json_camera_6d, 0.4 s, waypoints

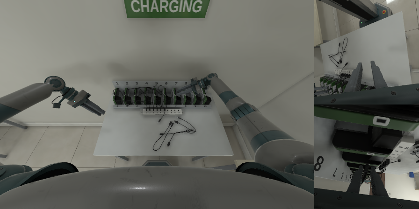R 179 -99 871, -83 31 46, 0 83 -56, 24. L -353 53 665, 55 58 60, -83 31 46, 27. Base. Head 0 56. Camera 804, 0 -56 -83
{"right": {"position": [0.179, -0.099, 0.871], "rotation": [0.557, 0.460, 0.691, 0.003, 0.831, -0.556], "gripper": 0.024}, "left": {"position": [-0.353, 0.053, 0.665], "rotation": [-0.085, 0.753, -0.653, -0.833, 0.306, 0.461], "gripper": 0.027}, "base": [0.000, 0.000, 0.000], "head": [-0.002, 0.977]}

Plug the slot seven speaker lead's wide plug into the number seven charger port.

{"right": {"position": [0.245, -0.122, 0.822], "rotation": [0.579, 0.540, 0.612, -0.048, 0.771, -0.635], "gripper": 0.024}, "left": {"position": [-0.352, 0.053, 0.664], "rotation": [-0.085, 0.753, -0.652, -0.833, 0.306, 0.461], "gripper": 0.027}, "base": [0.000, 0.000, 0.000], "head": [-0.001, 0.976]}
